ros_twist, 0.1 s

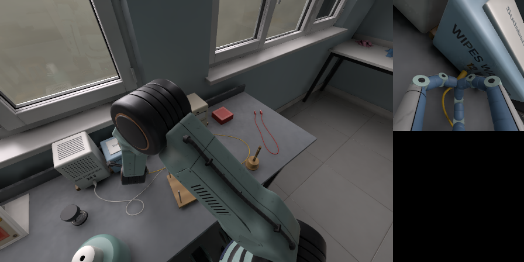R 546 185 33, 67 -1 -75, 22 -95 22, 1, tips 0 -10 132, 4 2 130, -8 6 133. Base. Camera 40 165 720, 56 -39 -74, -57 -82 0

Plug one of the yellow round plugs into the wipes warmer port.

twist: {linear: {x: 0.014, y: 0.004, z: -0.002}, angular: {x: 0.00, y: 0.00, z: 0.00}}
gripper: {position: 0.000}
thumb: {thumb_x: 0.000, thumb_y: 0.000, thumb_z: 0.000}
index: {index_x: 0.000, index_y: 0.000, index_z: 0.000}
middle: {middle_x: 0.000, middle_y: 0.000, middle_z: 0.000}
cmd_vel: {linear: {x: 0.000, y: 0.000}, angular: {z: 0.00}}
